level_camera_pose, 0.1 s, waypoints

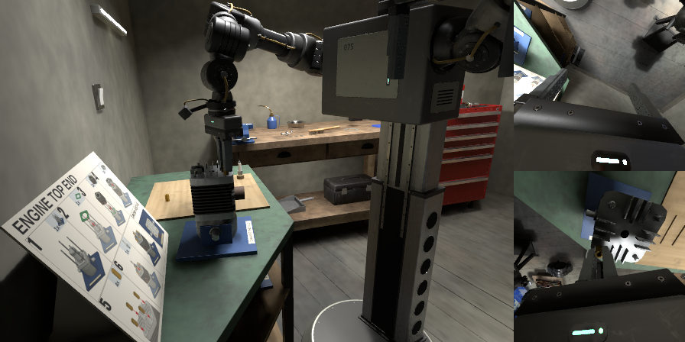R -85 201 714, 0 100 0, -54 0 84, 12. L 210 -2 357, 0 100 0, 51 0 -86, 110. Base. Camera 425, -1 30 95, 100 4 0
R479550429500600500446500584012 L553500339500600500551500414110 B500500500

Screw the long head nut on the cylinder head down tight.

R479550429500600500504500600000
